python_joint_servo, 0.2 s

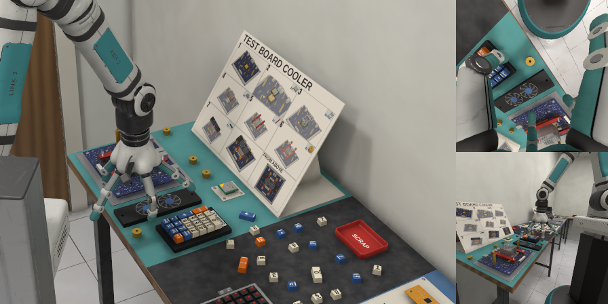R joints 35 14 136 0 31 -67, 355 -209 80, 0 0 -100, 85 53 0, 127, tips 0 -72 147, 112 -36 129, 42 58 147, -42 58 147, -113 -37 129. Torso joints 708. Base. Camera -953 -409 1085, 83 1 -56, 3 -100 4
arm.servo_j([0.617, 0.238, 2.366, -0.004, 0.540, -1.172])
arm.gripper.move(0.127)
arm.move_thumb(0.000, -0.072, 0.147)
arm.move_index(0.112, -0.036, 0.129)
arm.move_middle(0.042, 0.058, 0.147)
arm.move_ring(-0.042, 0.058, 0.147)
arm.move_little(-0.113, -0.037, 0.129)
torso.move(0.708)
base.move(0.000, 0.000, 0.000)

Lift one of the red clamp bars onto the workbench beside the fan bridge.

arm.servo_j([0.574, 0.256, 2.300, 0.000, 0.587, -1.132])
arm.gripper.move(0.111)
arm.move_thumb(0.000, -0.066, 0.147)
arm.move_index(0.112, -0.037, 0.129)
arm.move_middle(0.036, 0.050, 0.147)
arm.move_ring(-0.035, 0.049, 0.147)
